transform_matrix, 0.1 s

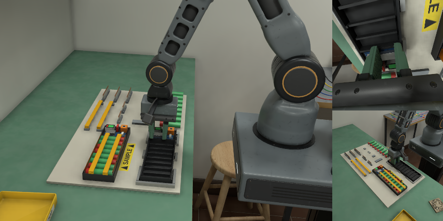R 391 -28 43, 0 -1 -100, 100 3 0, 25. Base. Camera 291 849 559, 8 -89 -45, -99 -11 5
matrix: -0.030 1.000 0.003 0.391 0.999 0.030 -0.012 -0.028 -0.012 0.002 -1.000 0.043; gripper: 0.025
base: 0.000 0.000 0.000

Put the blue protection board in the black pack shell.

matrix: -0.029 1.000 0.003 0.391 1.000 0.029 -0.010 -0.028 -0.010 0.003 -1.000 0.035; gripper: 0.000
